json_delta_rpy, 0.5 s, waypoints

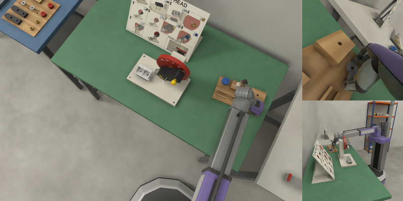R 744 -354 6, 0 2 -100, -13 -99 -2, 12, tips 17 24 104, 17 69 105, 6 34 83, -8 30 74, -18 31 66. Base. Camera 391 129 1201, 27 4 -96, 11 -99 -1

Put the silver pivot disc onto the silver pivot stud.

{"arm": {"position": {"x": 1.7, "y": 2.9, "z": 8.6}, "rotation": {"roll": -0.6, "pitch": -0.8, "yaw": 0.3}, "grip": 0.00, "thumb": {"thumb_x": 0.9, "thumb_y": 4.4, "thumb_z": -1.2}, "index": {"index_x": 0.6, "index_y": -5.4, "index_z": -1.2}, "middle": {"middle_x": 0.6, "middle_y": -1.0, "middle_z": -6.7}, "ring": {"ring_x": 0.2, "ring_y": -0.9, "ring_z": -6.2}, "little": {"little_x": 1.4, "little_y": -0.2, "little_z": -5.2}}}
